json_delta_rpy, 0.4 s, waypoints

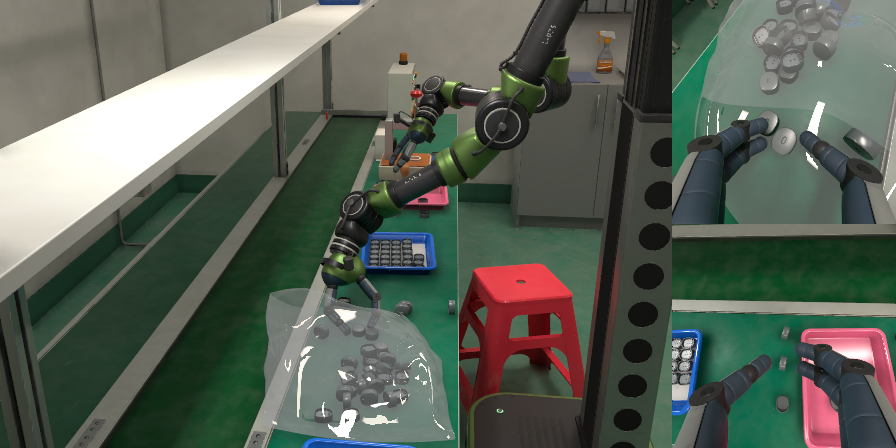R 469 -352 152, 52 7 -85, 14 -99 0, 26, tips 0 -22 145, 12 21 147, -12 21 147. L 485 351 21, -34 50 -79, 92 34 -17, 34, tips 0 26 146, 12 -25 147, -12 -25 147. Base. Camera 305 1668 749, 16 -92 -36, -99 -16 -2

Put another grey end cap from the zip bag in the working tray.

{"right": {"position": {"x": -0.1, "y": -0.1, "z": -0.1}, "thumb": {"thumb_x": 0.0, "thumb_y": -0.3, "thumb_z": 0.1}, "index": {"index_x": 0.0, "index_y": -0.3, "index_z": -0.5}, "middle": {"middle_x": 0.0, "middle_y": -0.3, "middle_z": -0.5}}, "left": {"position": {"x": -0.7, "y": -0.3, "z": -1.1}, "rotation": {"roll": -0.2, "pitch": 0.0, "yaw": 0.0}, "grip": 0.17, "thumb": {"thumb_x": 0.0, "thumb_y": -7.1, "thumb_z": 0.1}, "index": {"index_x": 0.0, "index_y": 7.5, "index_z": 0.0}, "middle": {"middle_x": 0.0, "middle_y": 7.5, "middle_z": 0.0}}}
